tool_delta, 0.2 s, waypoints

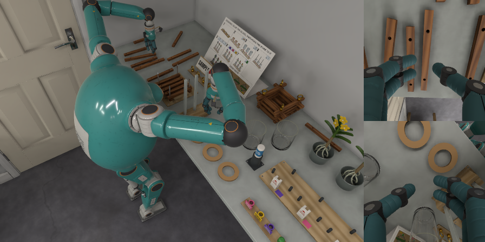R 158 973 851, 0 100 -1, -97 0 22, 25, tips 0 -22 146, 12 21 147, -12 20 146. L -179 1069 1435, 0 100 -1, 52 0 -85, 22, tips 0 20 145, 12 -19 146, -12 -19 146. Base. Camera 1178, 1 78 63, 100 -1 0

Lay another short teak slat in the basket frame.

R500500500500500500499t500501500i500500500m500500500 L497445520501500501501t500500500i500500500m500500500
